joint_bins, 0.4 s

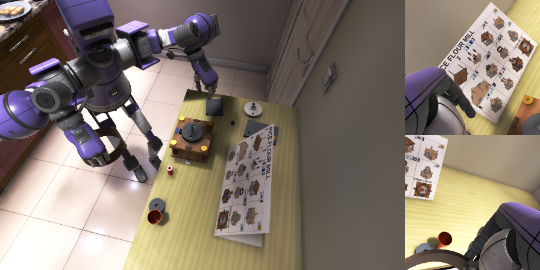R joints 142 62 -81 121 84 -93 62, 460 -213 1178, 0 0 -100, 100 -6 0, 0, tips 14 39 124, 19 54 125, 4 51 125, -12 45 120. L joints 133 62 -73 123 81 -96 61, 459 214 1162, -1 0 -100, -100 -5 1, 21, tips 15 -22 124, 15 -72 125, 7 -44 74, -10 -40 66. Torso joints 423. Base. Camera 893 -212 1786, -40 38 -83, 68 73 1

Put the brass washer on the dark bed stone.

128 128 128 128 128 128 128 0 128 128 128 128 128 128 128 128 128 128 128 128 128 128 128 128 128 128 128 55 128 128 128 128 128 128 128 128 128 128 128 128 128 130 161 86
